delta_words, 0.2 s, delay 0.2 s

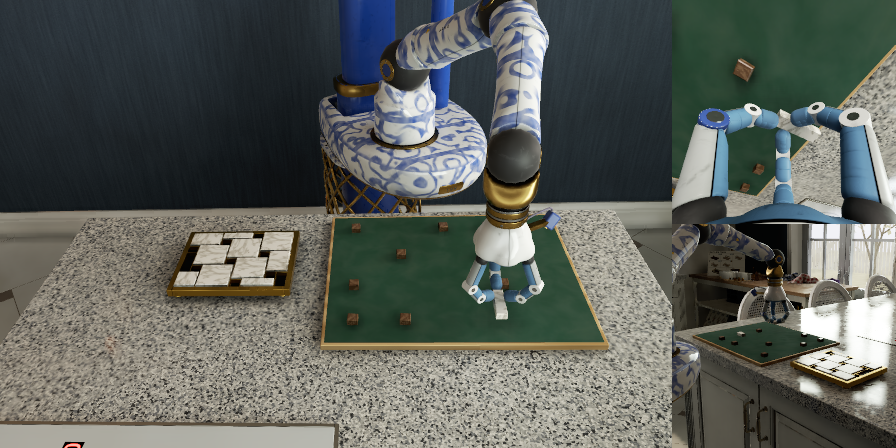R 225 647 723, 1 100 0, -7 0 -100, 17, tips 0 -16 131, 15 8 133, -15 7 133. Base. Camera 694, -3 56 82, 100 5 0

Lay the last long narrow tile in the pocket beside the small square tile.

R left 94 up 10 away 30 tipaway 0 close 15t500503498i492497495m508498495 B500500500
